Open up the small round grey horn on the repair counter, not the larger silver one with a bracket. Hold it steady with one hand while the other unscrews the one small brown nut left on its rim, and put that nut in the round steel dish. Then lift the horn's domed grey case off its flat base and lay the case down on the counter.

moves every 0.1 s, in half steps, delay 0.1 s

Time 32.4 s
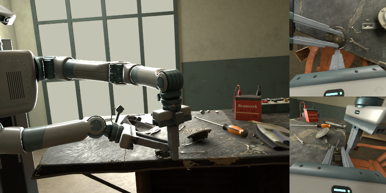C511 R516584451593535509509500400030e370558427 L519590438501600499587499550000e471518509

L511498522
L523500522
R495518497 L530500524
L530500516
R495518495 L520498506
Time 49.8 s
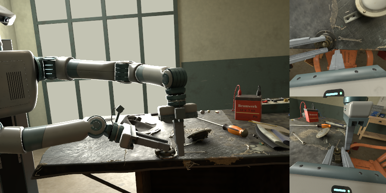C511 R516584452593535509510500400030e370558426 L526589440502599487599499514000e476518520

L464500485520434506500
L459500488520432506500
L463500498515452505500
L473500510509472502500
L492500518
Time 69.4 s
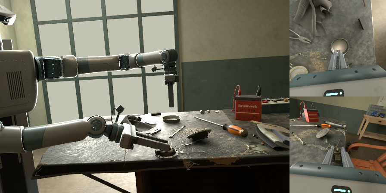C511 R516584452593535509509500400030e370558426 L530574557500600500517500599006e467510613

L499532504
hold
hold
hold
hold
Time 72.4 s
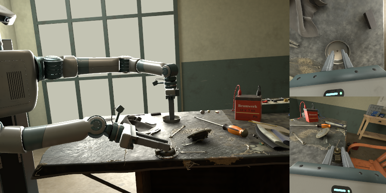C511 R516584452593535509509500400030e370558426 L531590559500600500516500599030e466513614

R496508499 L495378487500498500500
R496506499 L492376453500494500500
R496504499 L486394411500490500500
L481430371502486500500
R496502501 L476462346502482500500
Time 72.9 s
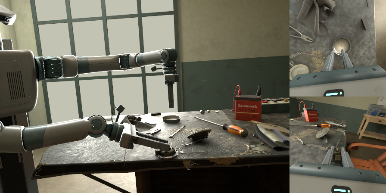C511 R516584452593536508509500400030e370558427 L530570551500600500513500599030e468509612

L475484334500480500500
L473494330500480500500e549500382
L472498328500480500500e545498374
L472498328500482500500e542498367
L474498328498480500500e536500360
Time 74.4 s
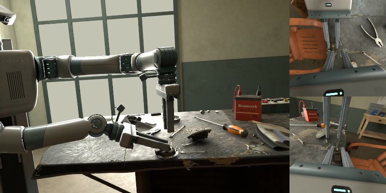C511 R516584452593537508508500400030e370558427 L518573456500600501477499597030e480510534

L497526478
hold
hold
hold
hold
hold
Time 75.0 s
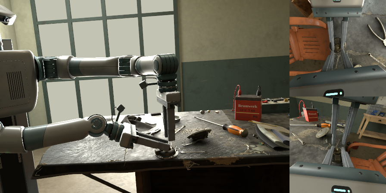C511 R516584452593537508508500400030e370558427 L518577452500600500477500597030e479512529

hold
L496498503
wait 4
L496506503502502500539
L496516503
L496534503
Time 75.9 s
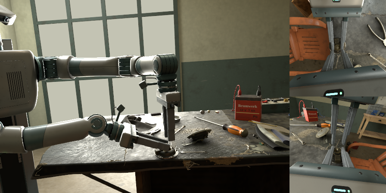C511 R516584452593537508508500400030e370558427 L518578453500600500477500597041e479512529

L496548501500502500500
L496550501
L496544501
L498534500
L498526500
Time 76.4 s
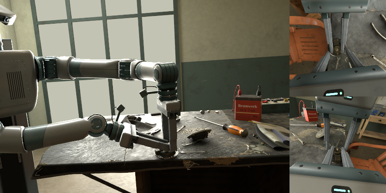C511 R516584452593537508508500400030e370558427 L517586453500600501478499598069e479517529

L498516500
hold
hold
hold
R496498501 L496504501
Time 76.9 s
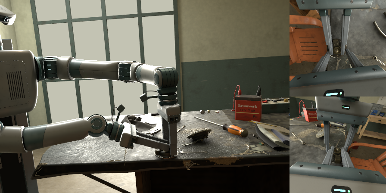C511 R516584452593537508508500400030e370558427 L518589453500600500479500598069e478519529

R496496501 L496506501
R496492501 L496508501
R496490501
R496488501 L498510500
R496484501 L498512500
R496482501
R496480501 L498514500
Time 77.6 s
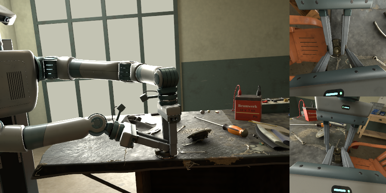C511 R516584452592538508509500400030e370557426 L518589453500600500479500598069e478519529

R496476501
R496474503 L498516502
R496472503
R497470505 L499518504
R496482503
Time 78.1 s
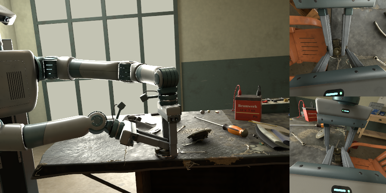C511 R516583452592539508508500400030e371556426 L517589452500600500479500598069e478519528

L499518504
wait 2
R496486503 L499506504
R496490503 L499492504
L499472504
R496486503 L499450504
R496480501 L495424505e502458500
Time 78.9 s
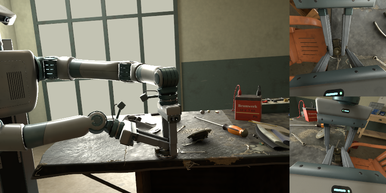C511 R516582452592538508508500400030e371556426 L518589453500600500479500598069e478518529

R494470499 L494406509
R484464503500496500500 L491398524
R471464510500492500500 L489398537
R445476520500486500500e469492449 L486402550
R423486532500480500500e452498434 L485410554
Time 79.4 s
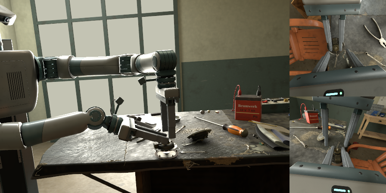C511 R514577452592537509510500400030e370555423 L517572456501600500479500598069e480510533

R402496539500474500500 L486422550
R391504543500470500500 L486438542
R389510544500470500500 L491460526
R396520542500470500500
R425534532 L495490505
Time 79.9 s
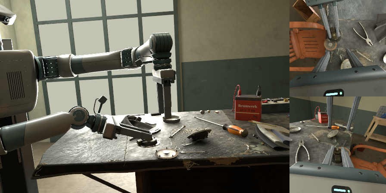C511 R497576459590537523525500403030e359556410 L515558464501600500479500598069e481504542

R455542520e473508479
R479536508e489506494
Re498500498
R496506501500498500500
R496500501
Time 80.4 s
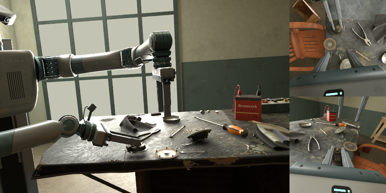C511 R488583463587537531534500406030e352558405 L515557465500600500479500598069e481503542

hold
L498498500
hold
R496502501
R498506498
R498510498
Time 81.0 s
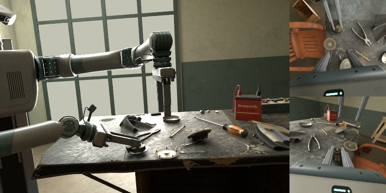C511 R488583463587537532534500406030e352558405 L515557465500600500479500598069e481503542

R498512498
R496512501
R496510501
R496506501
hold
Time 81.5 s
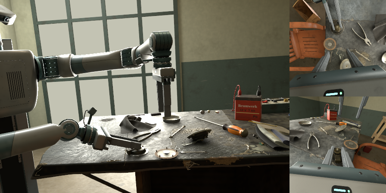C511 R488586463587537532534500406030e352559405 L515557465500600500479500598069e481503542

hold
R498502500500500500530
hold
hold
hold
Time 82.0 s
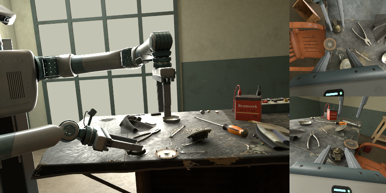C511 R488587463587537532534500406060e352559406 L515557465500600500479500598069e481503542

R492484500
R487460497
R476432493
R463408489
R450396486e478454452
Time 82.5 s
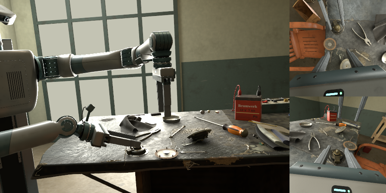C511 R486581462587537532534500406060e351558404 L515557465500600500479500598069e481503542

R441392480e470448445
R439402480e469450447
R443416481e470456455
R456438487
hold
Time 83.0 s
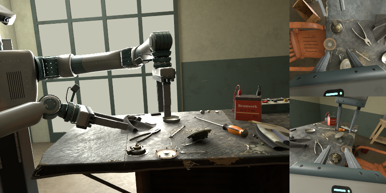C511 R476562458587537532534500406060e345550395 L515557465500600500479500598069e481503542

R487482497
hold
hold
hold
hold
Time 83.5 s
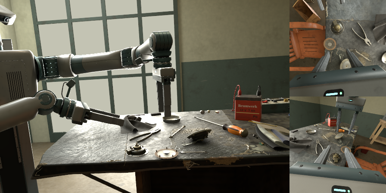C511 R474559458587537532534500406060e344547392 L515557465500600500479500598069e481503542

hold
hold
hold
hold
hold
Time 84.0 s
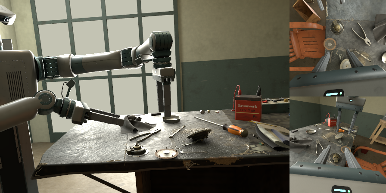C511 R474559458587537532534500406060e344547392 L515557465500600500479500598069e481503542

done
